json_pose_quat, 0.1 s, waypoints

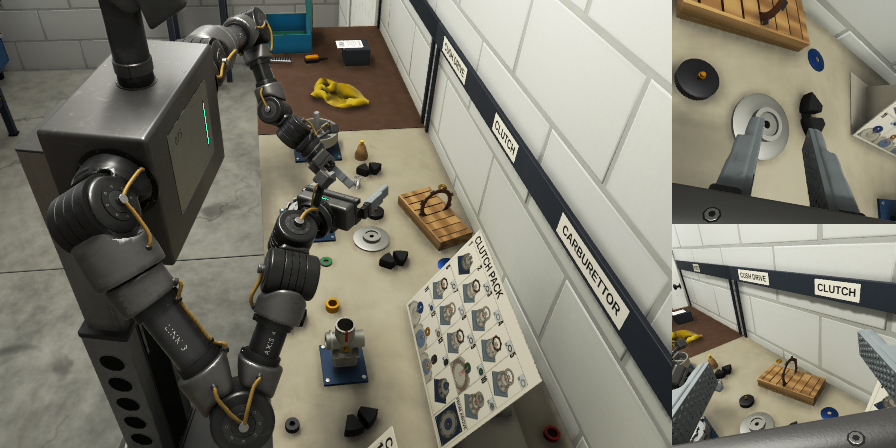R 439 28 438, 45 89 -7, 89 -44 15, 110. L 399 416 152, 78 -24 -58, 12 -84 52, 31. Base. Camera 483 -863 1105, -7 75 -65, 99 11 3
{"right": {"position": [0.439, 0.028, 0.438], "rotation": [0.312, -0.595, -0.426, -0.606], "gripper": 0.110}, "left": {"position": [0.399, 0.416, 0.152], "rotation": [0.220, 0.871, 0.172, 0.404], "gripper": 0.031}, "base": [0.000, 0.000, 0.000]}

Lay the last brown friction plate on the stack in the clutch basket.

{"right": {"position": [0.440, 0.027, 0.437]}, "left": {"position": [0.454, 0.433, 0.156], "rotation": [0.299, 0.821, 0.330, 0.356]}}
